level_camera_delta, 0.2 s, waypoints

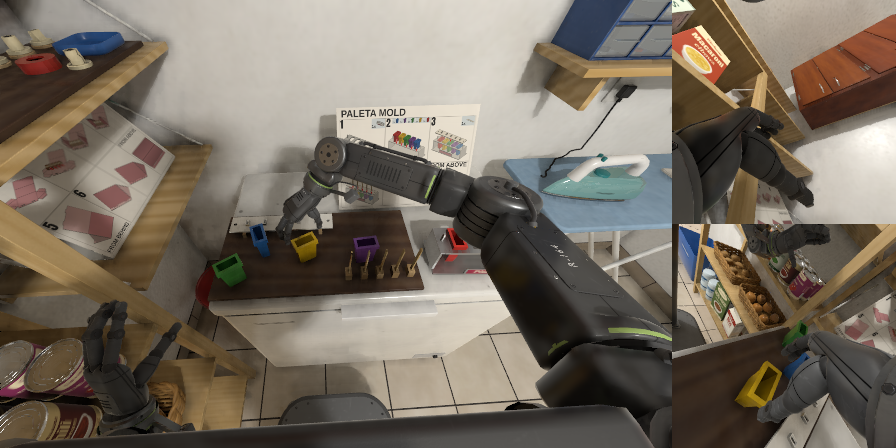R -79 462 355, 0 100 0, -87 0 -48, 73, tips 12 -3 104, 20 82 106, 6 83 105, -9 34 56, -18 33 50. L -280 373 121, 10 -6 99, 30 95 2, 81, tips 13 10 103, 18 -89 104, 3 -90 105, -11 -90 102, -24 -88 86. Base. Head -3 50. Camera 587, 0 77 64, 100 0 0

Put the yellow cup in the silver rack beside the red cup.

R500508500500499500499t500500500i500499500m500500500r500500500l499500499 L500500500t500500500i500500500m500500500r500500500 B500500500 E501500
